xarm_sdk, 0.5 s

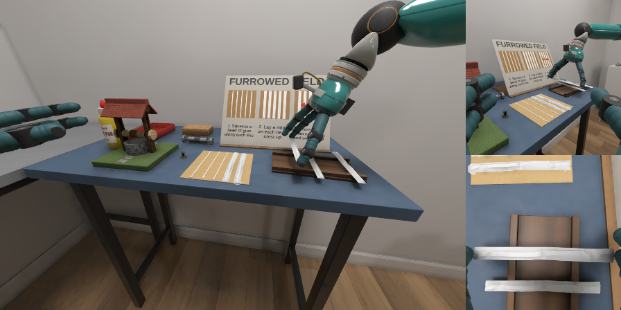R 524 -186 856, 14 40 -91, 97 -25 4, 126, tips 0 -82 141, 12 78 144, -12 82 142. L 427 207 940, 47 -87 13, -88 -47 -1, 99, tips 0 59 146, 12 -58 147, -12 -57 147. Base. Head -5 25. Camera 193 -9 989, 90 -8 -42, -9 -100 0
right.set_servo_cartesian([524.3, -186.2, 855.9, 177.7, -24.9, 76.3])
right.set_gripper_position(850)
right.move_thumb(0.0, -81.5, 141.4)
right.move_index(11.5, 78.0, 143.7)
right.move_middle(-11.5, 82.3, 142.3)
left.set_servo_cartesian([427.1, 207.1, 939.8, -3.1, -82.4, 121.4])
left.set_gripper_position(670)
left.move_thumb(0.0, 59.1, 145.6)
left.move_index(11.5, -57.6, 147.0)
left.move_middle(-11.5, -57.4, 146.8)
base.move(0.0, 0.0, 0.0)
head.move(-5.3, 24.8)

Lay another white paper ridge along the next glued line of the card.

right.set_servo_cartesian([540.1, -71.2, 865.9, 178.3, -25.8, 78.3])
right.move_thumb(0.0, -79.4, 142.4)
right.move_index(11.5, 78.1, 143.6)
right.move_middle(-11.5, 79.2, 143.9)
left.set_servo_cartesian([427.3, 207.2, 940.3, -3.4, -82.4, 121.6])
left.set_gripper_position(673)
left.move_thumb(0.0, 58.7, 145.5)
left.move_index(11.5, -57.9, 146.9)
left.move_middle(-11.5, -57.7, 146.7)
base.move(-0.3, -0.1, 0.0)
